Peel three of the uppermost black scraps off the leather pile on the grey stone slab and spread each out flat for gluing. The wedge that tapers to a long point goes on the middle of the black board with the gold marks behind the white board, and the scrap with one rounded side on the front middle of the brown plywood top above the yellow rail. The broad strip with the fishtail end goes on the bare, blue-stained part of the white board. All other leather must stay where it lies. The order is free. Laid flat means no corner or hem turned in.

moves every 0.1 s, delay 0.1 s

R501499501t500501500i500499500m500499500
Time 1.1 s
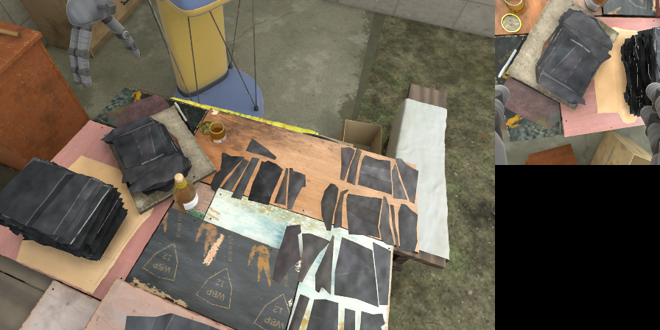C558 R411654424509594468449477417152t500408677i515590678m485590678e313542504

R501500499499503497500t500509500i500491500m500491500
R503502496497509492500t500512500i500488500m500488500
R504504493496513488500t500511500i500489500m500489500
R505505492496514486500t500509499i500490499m500490499
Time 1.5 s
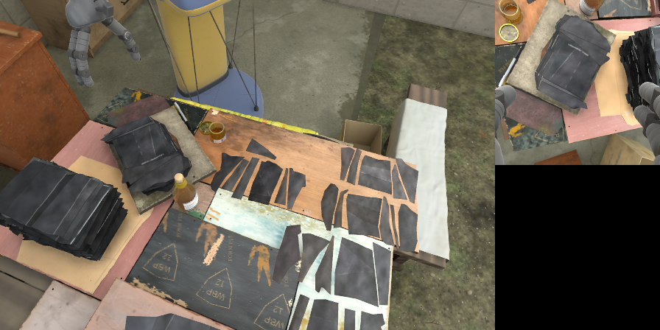C558 R412656422515592464438480424136t500420677i515578679m485578679e309548506

R505505492497513486500t500507499i500489499m500489499
R505505492498513486500t500506500i500489500m500489500
R505505492499513486500t500506500i500488500m500488500
R505505492499514486500t500507500i500488500m500488500
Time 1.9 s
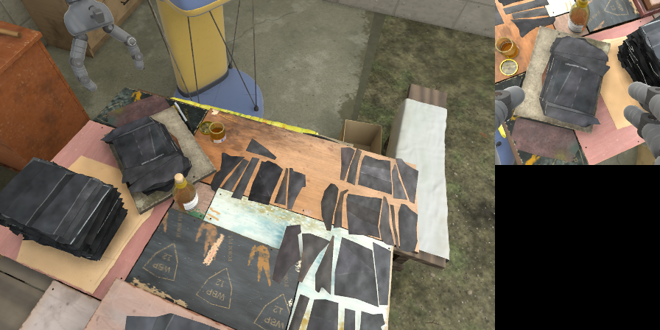C558 R414658418525587458422493438115t500428677i515565678m485565678e302557508

R505505492500514486500t500508500i500488500m500488500
R506505491500513486500t500508500i500490500m500490500
R506505491501513485500t500509500i500495500m500495500
R505505491502513486500t500509500i500496500m500496500
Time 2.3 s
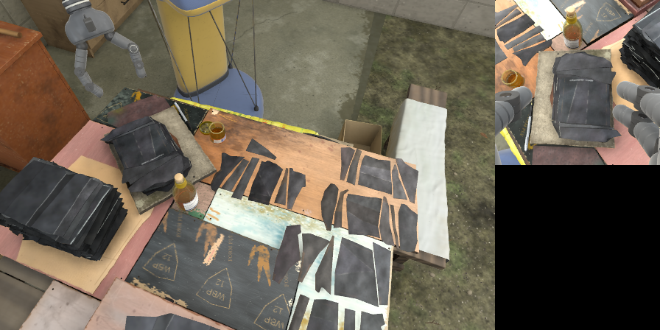C558 R417661414534582453412510454093t500437677i515553678m485553678e298565510

R505505491502513486500t500509500
R506505491503513486500t500501500i500496500m500496500
R506505491504513486500t500510500i500489499m500489499
R506505491504513487500t500503500i500499500m500499500
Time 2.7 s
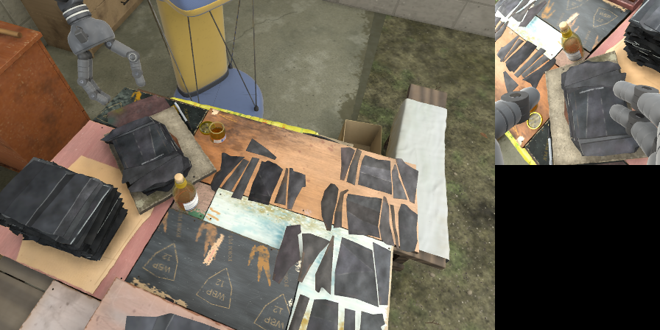C558 R419663410541577450409531473081t500445677i515548678m485548678e296570510

R506505490505513487500t500510500i500496500m500496500
R506505490506513487500t500499500i500506501m500506501
R506505490506513487500i500504500m500504500
R507505491506513487500
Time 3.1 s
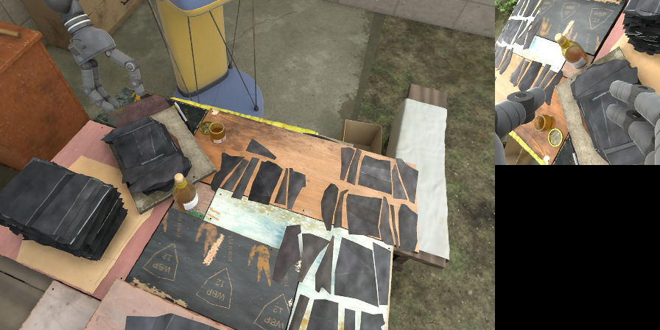C558 R422666405545573448413549493077t500449677i515549678m485549678e295575508

R507506491507513488500
R506505490508513488500
R506506490509513488500
R507505490509513489500
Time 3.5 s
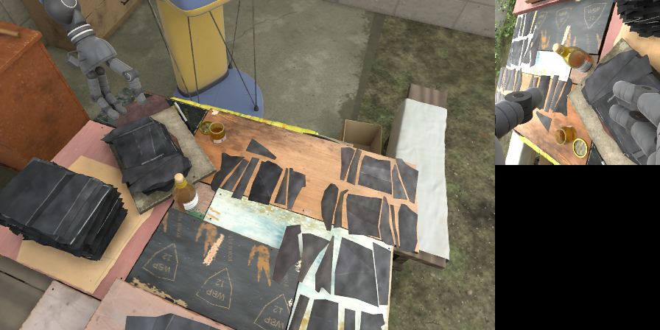C558 R424669400548571448424563516080t500448677i515551678m485551678e295579503

R507505490509513489500
R507505490509513489500
R506505490509513490500
R506505491510513491500
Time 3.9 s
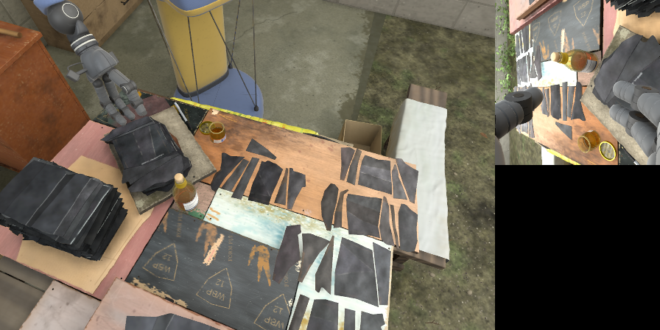C558 R427672396549570449439570538080t500448677i515551678m485551678e296583497

R506505491510513491500
R506505491510513491500
R506505492511513492500
R506505492511514492500
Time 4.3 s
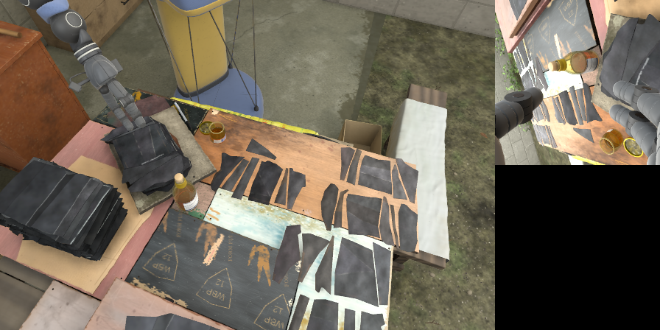C558 R429675392548572451458569559080t500448677i515551678m485551678e297586491

R506506492511514493500
R505506493512514494500
R505506493512514494500
R505507494512514494500
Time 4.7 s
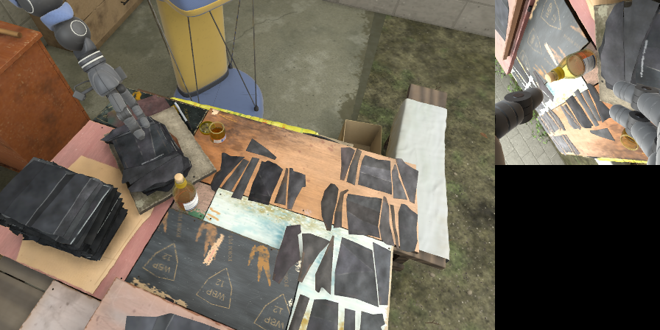C558 R431678388546576454478560577080t500448677i515551678m485551678e300590483

R505507495512514495500
R504506495512514496500
R505506495512514497500
R504507495512515498500
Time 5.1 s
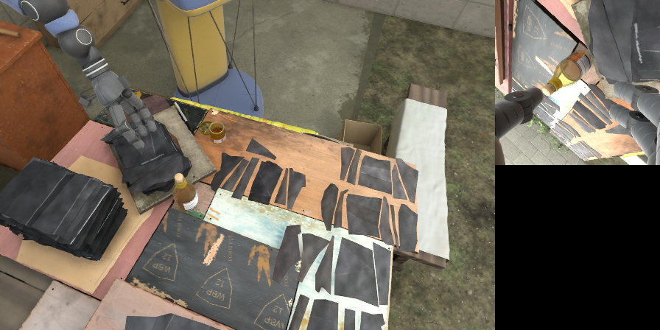C558 R432682385542581459499546589080t500448677i515551678m485551678e303596475

R504508495512515498500
R504508496512515499500
R504507496512515500500
R504507497512515501500
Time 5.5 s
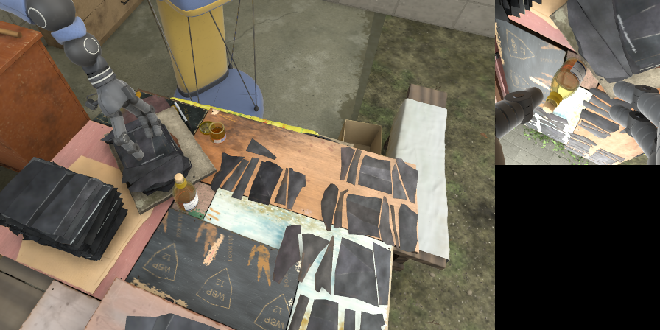C558 R434686383536587465520529594080t500448677i515551678m485551678e308604465

R503508497512516501500
R503508498511516502500
R503508498511515503500
R504508498511515504500
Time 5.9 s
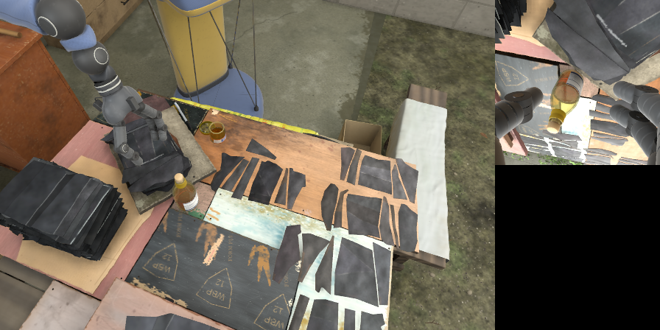C558 R435690382528592473540514590080t500448677i515551678m485551678e316615454

R503507499509512503500
R502503500505507502500
R500500501502503502500
R500499502501502502500
